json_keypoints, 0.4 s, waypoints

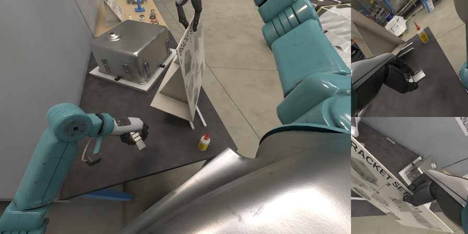R 531 -383 1119, -16 -22 -96, 75 61 -27, 0, tips 16 39 124, 22 51 125, 4 52 125. L 388 -43 875, -1 0 -100, -4 100 0, 21, tips 15 -28 125, 21 -63 126, 4 -65 125. Base. Head -35 55. Camera 147 -41 1301, 47 -33 -82, -57 -82 0
{"right": {"points": [550.6, -355.8, 1234.4, 523.8, -388.8, 1121.7, 538.8, -376.6, 1116.4], "thumb": [15.7, 39.3, 124.2], "index": [21.8, 51.0, 124.9], "middle": [3.8, 52.0, 124.8]}, "left": {"points": [389.1, -43.1, 995.3, 386.9, -22.3, 875.4, 388.4, -63.4, 875.3], "thumb": [15.2, -27.7, 124.5], "index": [21.5, -63.2, 125.7], "middle": [4.1, -64.5, 125.3]}, "base": [0.0, 0.0, 0.000], "head": [-0.612, 0.961]}

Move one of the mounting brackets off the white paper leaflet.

{"right": {"points": [538.1, -417.8, 1257.3, 514.8, -452.8, 1144.5, 528.9, -439.6, 1139.3], "thumb": [18.1, 63.4, 113.8], "index": [19.1, 33.1, 115.9], "middle": [4.6, 43.8, 120.4]}, "left": {"points": [357.8, -108.3, 961.1, 354.1, -94.5, 841.3, 358.1, -120.4, 841.0], "thumb": [17.1, -42.6, 120.5], "index": [20.9, -53.4, 122.8], "middle": [4.3, -59.7, 123.3]}, "base": [0.0, 0.1, 0.000], "head": [-0.612, 0.960]}
